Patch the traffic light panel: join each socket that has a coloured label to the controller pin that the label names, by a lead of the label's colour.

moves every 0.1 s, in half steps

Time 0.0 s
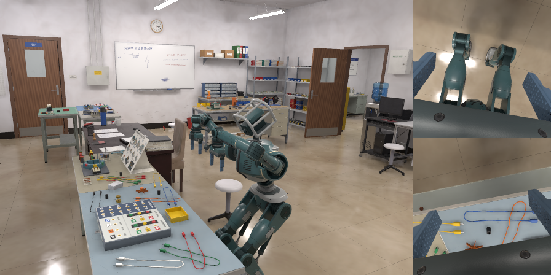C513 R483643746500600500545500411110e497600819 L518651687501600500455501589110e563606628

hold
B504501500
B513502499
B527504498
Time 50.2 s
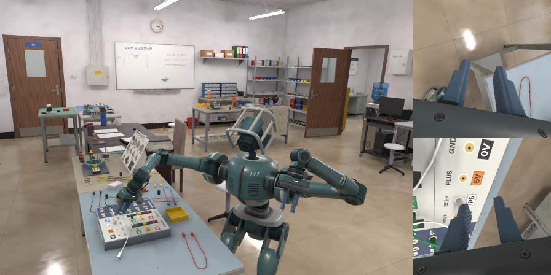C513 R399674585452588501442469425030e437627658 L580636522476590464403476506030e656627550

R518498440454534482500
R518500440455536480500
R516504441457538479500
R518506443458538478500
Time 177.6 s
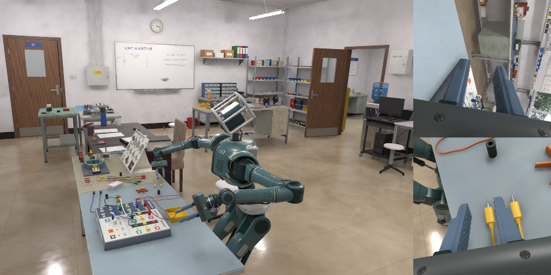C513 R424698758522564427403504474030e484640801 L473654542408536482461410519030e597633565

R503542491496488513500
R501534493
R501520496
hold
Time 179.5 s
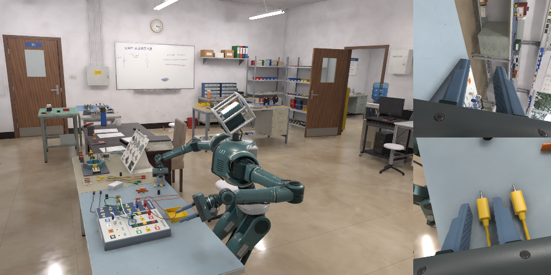C513 R424710757517564425403500478022e484645800 L473654542408536483461410519030e597633565

hold
hold
hold
hold
R496492499
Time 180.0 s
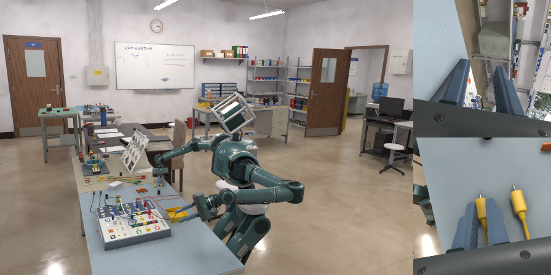C513 R424710757517564425403500478012e484645800 L473654542408536482461410519030e597633565

R497470500
R496434504500500503500
R490400510499500507500e521458519
R481382521499498513500
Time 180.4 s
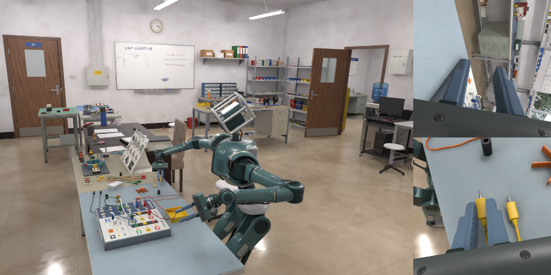C513 R423697758515565425402497478012e486640802 L473654542408536482461410519030e597633565

R473380529501498517500
R470378532499498518500
R474374528499498521500
R482374519501498523500
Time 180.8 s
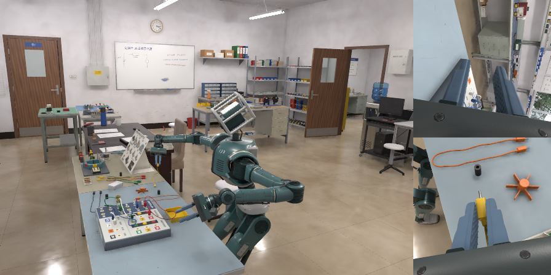C513 R417670764507566425404484477012e488633804 L473654542408536482461410519030e597633565

R488372513502498524500
R492370509501500525500
R495372506502500527500
R499374504507500525500e501466499
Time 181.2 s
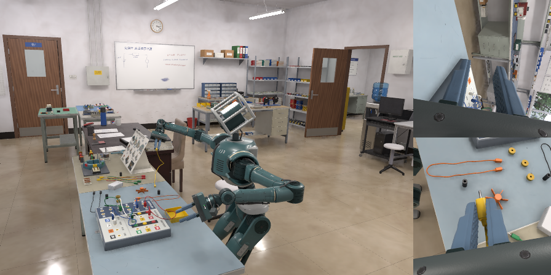C513 R415643766495567426409467476012e489628805 L473654542408536482461410519030e597633565

R499372501508502524500
R499372501511504526500
R499374501514506526500
R499376501519508523500
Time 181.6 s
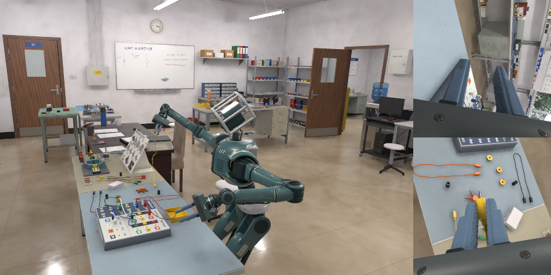C513 R414615767480571432416452475012e487620803 L473654542408536482461410519030e597633565

R497378500524510525500
R499378499526514524500e480430468
R499382501529518524500e489424465
R499382501532522524500
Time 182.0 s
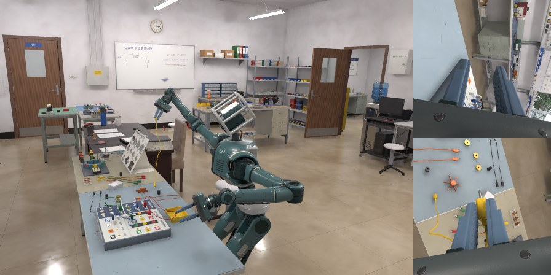C513 R414589767461577449423443473012e482606796 L473654542408536482461410518030e597633565

R497384500534524526500
R497384497532526527500
R497384492531526529500
R494388478529524530500
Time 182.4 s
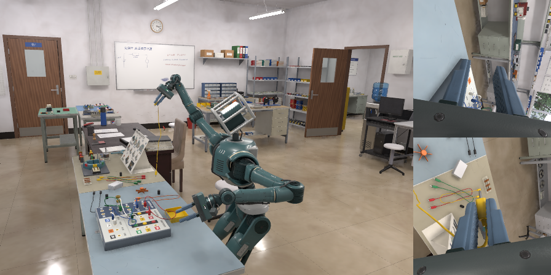C513 R414564767439576477430435472012e482588786 L473654542408536482461410519030e597633565

R491394456528522532500
R488410431525518534500
R484432406520514535500
R480460389514506532500
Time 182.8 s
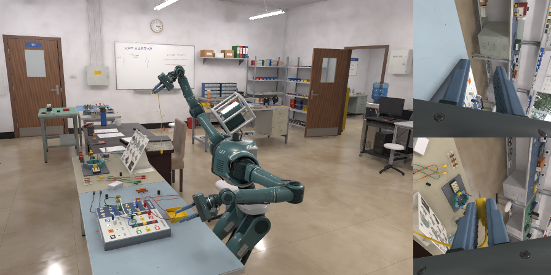C513 R411544753421561499443425468012e483578774 L473654541408536482461410519030e597633565

R480482378510500531500
R480498372505492527500
R481506373499486521500
R482508372495480517500
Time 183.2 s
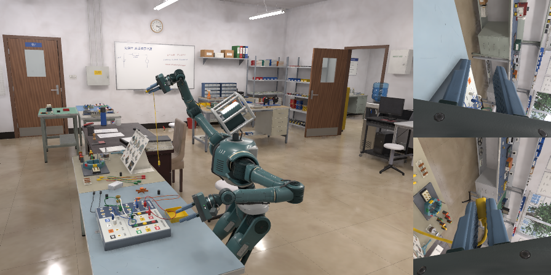C513 R407542726410544498460416463012e478578768 L473654542408536482461410519030e597633565

R482508372492476514500
R481508373489474512500
R481508373486474506500
R481508373483474503500
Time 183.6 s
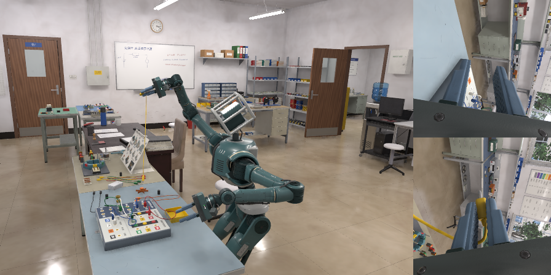C513 R404544698409535479474411464012e472579759 L473654542408536482461410519030e597633565

R481508373483474501500
R480508375482474499500
R481506373481476496500
R483506380484478496500
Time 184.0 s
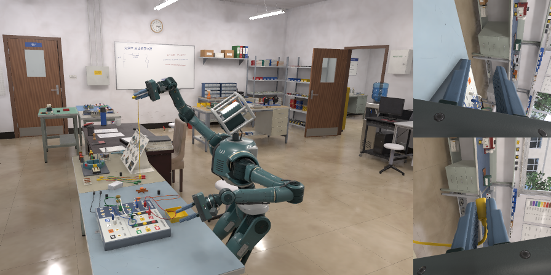C513 R400546671415532458479407471012e467580744 L473654542408536482461410519030e597633565

R486506392486482498500
R488504413487486496500
R490504431490490496500
R492502449494494497500
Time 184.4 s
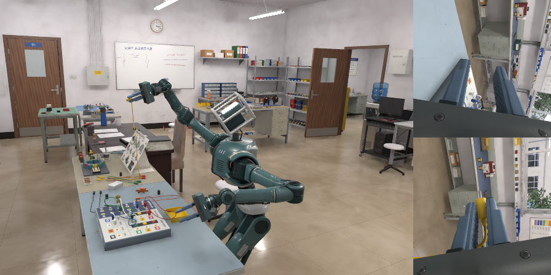C513 R397547653421531447479405477012e467581730 L473654542408536482461410519030e597633565

R494502465497496500500
R498500482
R500500494
hold
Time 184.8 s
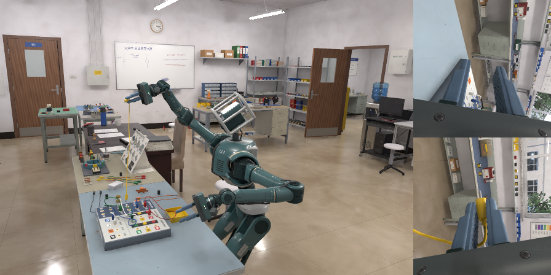C513 R396547646422530444479405478012e467581725 L473654542408536482461410519030e597633565

hold
R500500500
hold
hold
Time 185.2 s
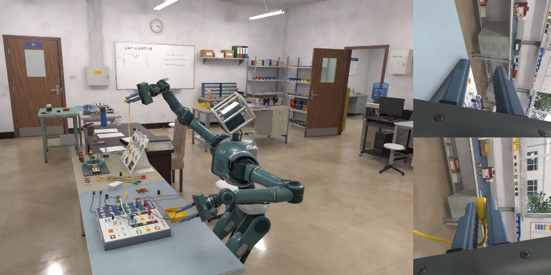C513 R396547646422530444479405478012e467581725 L473654542408536482461410519030e597633565

hold
hold
hold
B500502504
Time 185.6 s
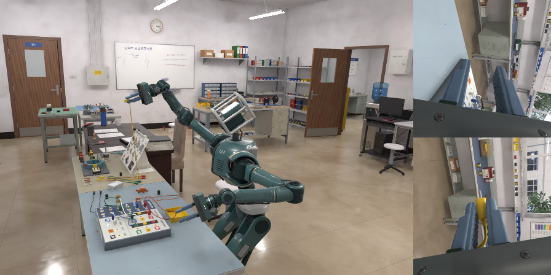C513 R396547646422530444479405478012e467581725 L473654542408536482461410519030e597633565

B500507513
B500513525
B500520537
B499525547
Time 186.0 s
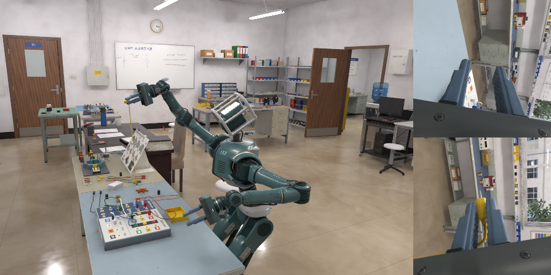C513 R400547632426530439480405477012e466581714 L484654532410536476460410516030e606633563

B499530555
B499533562
B499534566
B498535568
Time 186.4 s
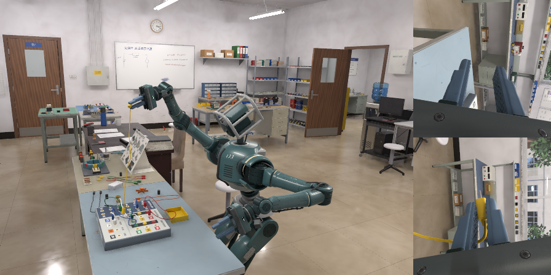C513 R415548592438530427485405474012e465581686 L515654509416536461457410508030e630633562

B498534566
B498532561
R500500503499500499500 B499529555
B500525548
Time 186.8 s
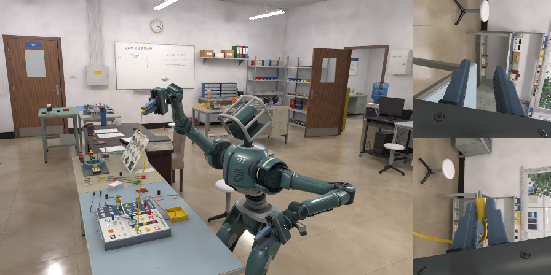C513 R438547555453530417490405472012e470581657 L552654492424536446457410500030e655633565

B500520538
B500514526
R497498503 B500507513
hold
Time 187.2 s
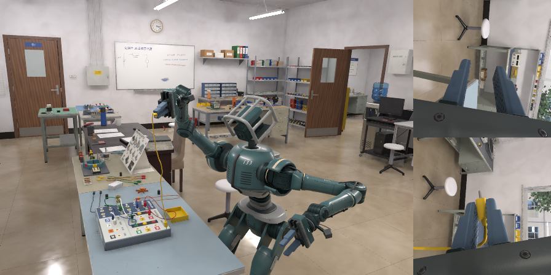C513 R451547540460530413492405471012e474581643 L569654487429536440457410497030e666633568

hold
hold
hold
hold
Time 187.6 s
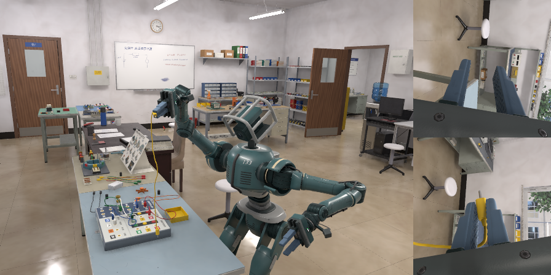C513 R450547540460530413492405471012e473581644 L569654487429536440457410497030e666633568

hold
hold
hold
hold
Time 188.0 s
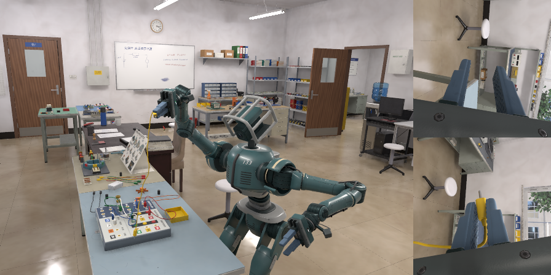C513 R450547540460530413492405471012e474581644 L569654487429536440457410497030e666633568

hold
hold
hold
hold
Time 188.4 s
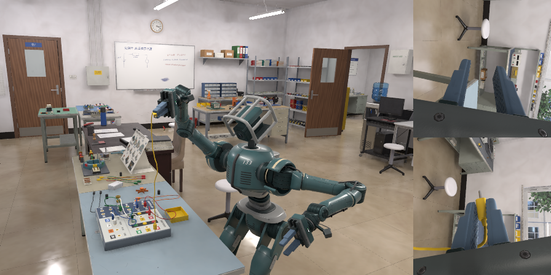C513 R451547540460530413492405471012e474581644 L569654487429536440457410497030e666633568

hold
hold
hold
hold
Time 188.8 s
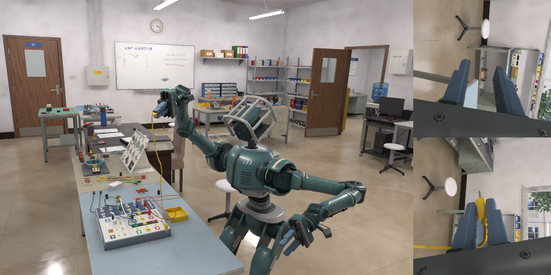C513 R451547540460530413492405471012e474581644 L569654487429536440457410497030e666633568

hold
hold
hold
hold
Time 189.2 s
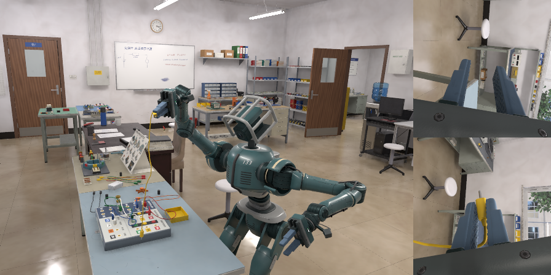C513 R451547540460530413492405471012e474581644 L569654487429536440457410497030e666633568

hold
hold
hold
hold
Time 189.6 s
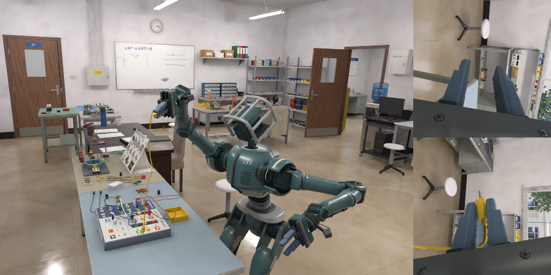C513 R451547540460530413492405471012e474581644 L569654487429536440457410497030e666633568

hold
hold
hold
hold
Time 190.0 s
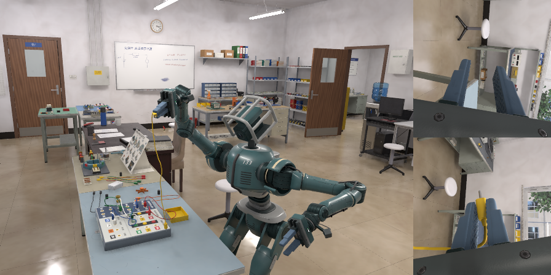C513 R451547540460530413492405471012e474581644 L569654487429536440457410497030e666633568

hold
hold
hold
hold
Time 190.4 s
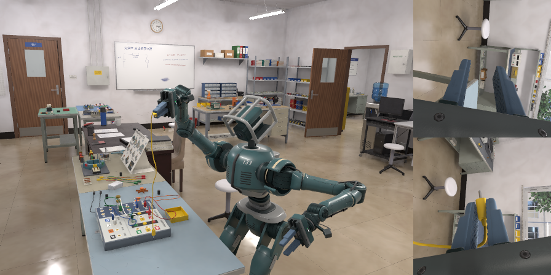C513 R451547540460530413492405471012e474581644 L569654487429536440457410497030e666633568

hold
hold
hold
hold
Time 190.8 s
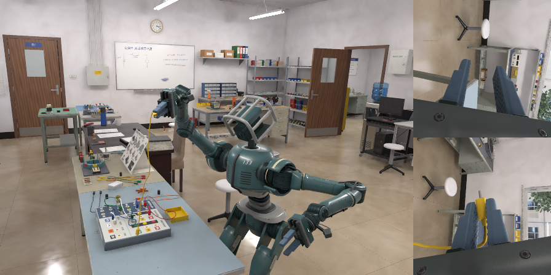C513 R451547540460530413492405471012e474581644 L569654487429536440457410497030e666633568

hold
hold
R506512484501502501500
R514528464504502501500
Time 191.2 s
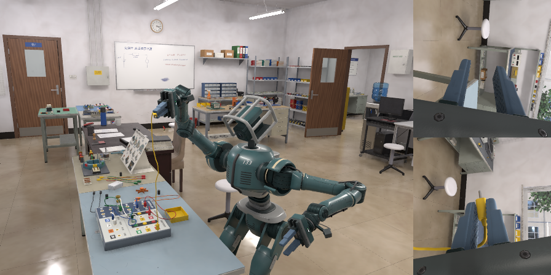C513 R451548539459530414492405471012e474581643 L569654487429536440457410497030e666633568

R521556448507504504500
R521582445510508507500
R514604458514510508500
R508612477517510508500
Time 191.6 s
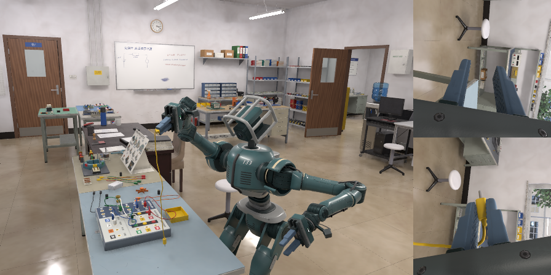C513 R455564529454534418494407464012e475586637 L569654487429536440457410497030e666633568

R501618496520510508500
R496616513521510506500
R486606536523510508500
R477594557526512508500
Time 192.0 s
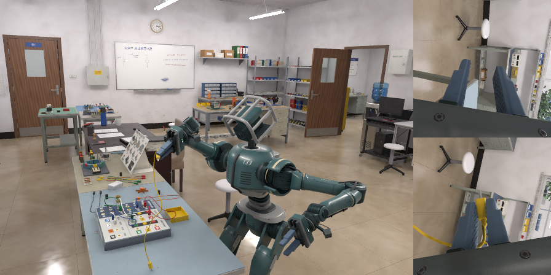C513 R454588531446543428497413451012e468592639 L569654487429536440457410497030e666633568

R469578578527512506500
R465564588529510507500
R462560593530510506500
R462560593533510506500
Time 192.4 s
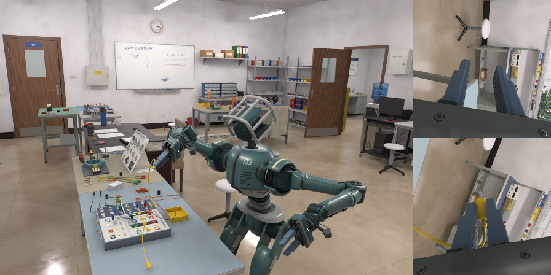C513 R447604549438552442497424435012e459594650 L569654487429536440457410497030e666633568

R464562592533510506500
R465566590534508504500
R465570588534506502500
R466572586534506502500
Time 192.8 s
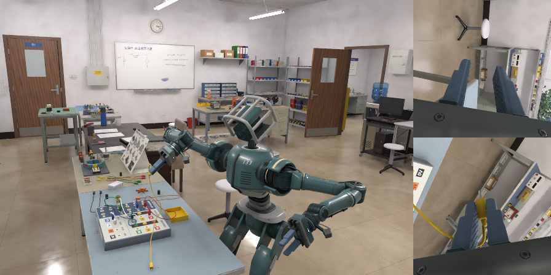C513 R439618568433562460495442419012e453596661 L569654487429536440457410497030e666633568

R466576586534506502500
R465576585533504500500
R466576583531504499500
R468578585530502497500
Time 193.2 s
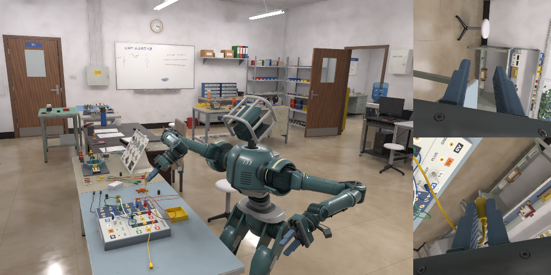C513 R432634587431569478493463408012e448601671 L569654487429536440457410497030e666633568

R468578585530502497500
R466578586528500496500
R468578582527500495500
R468580582524500495500
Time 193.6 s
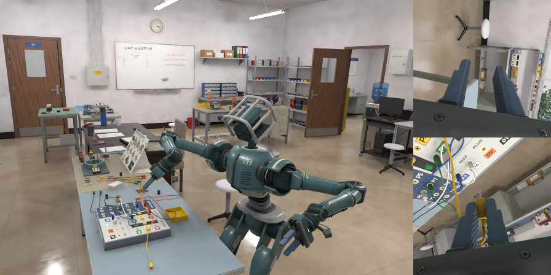C513 R424651605433574493492483402012e445607682 L569654487429536440457410497030e666633568

R469582580521500495500
R470586579518500495500
R476594567515498495500
R481600550511498497500
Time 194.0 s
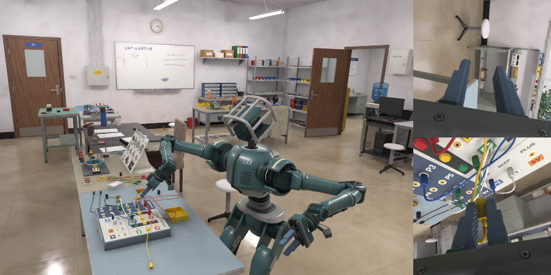C513 R418670621436577503492497400012e444616693 L569654487429536440457410497030e666633568

R487598532506500497500
R494588516e496528502
R499564504500500500500
R500542500
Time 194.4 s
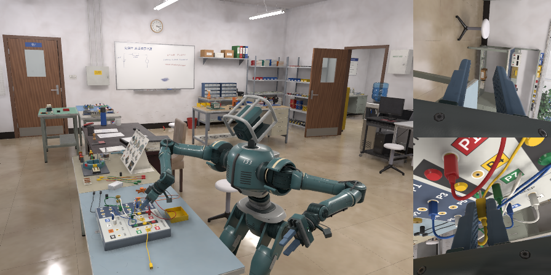C513 R416688626437577505493500400012e443622694 L569654487429536440457410497030e666633568

R500520500
hold
hold
hold
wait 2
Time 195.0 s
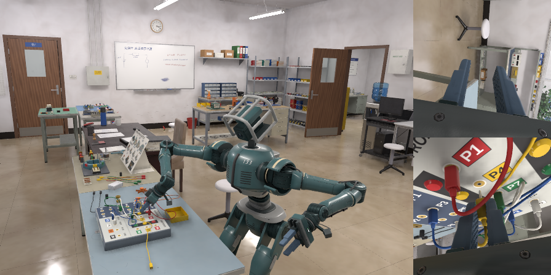C513 R416691626437577505493500400012e443623694 L569654487429536440457410497030e666633568

R500498500
hold
hold
hold
R497508500
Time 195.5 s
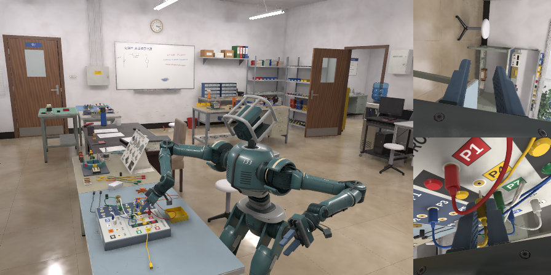C513 R416691626437577505493500400012e443623694 L569654487429536440457410497030e666633568

R494514500
R496514499
R499510499
R501508499
